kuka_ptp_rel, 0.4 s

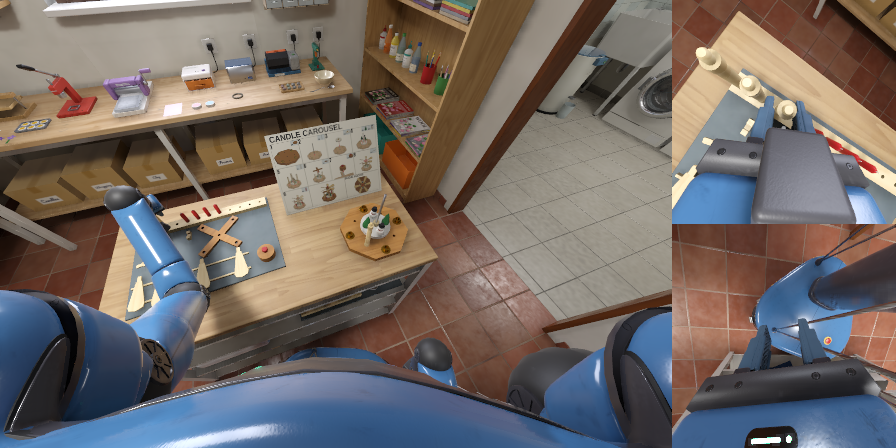R joints 1 -46 132 0 -106 -40, 83 -216 697, -34 1 -94, -58 79 22, 40. L joints 41 31 84 -3 -81 5, 562 652 877, 39 42 -82, 73 -69 0, 29. Torso joints 582. Base. Camera 103 2 1498, 58 2 -82, 3 -100 0

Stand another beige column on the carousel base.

R: PTP_REL {A1 -0.14, A2 0.02, A3 0.00, A4 0.04, A5 -0.03, A6 0.15}
L: PTP_REL {A1 0.16, A2 1.02, A3 -2.28, A4 0.09, A5 1.21, A6 -0.07}
L: GRIP(0.0)
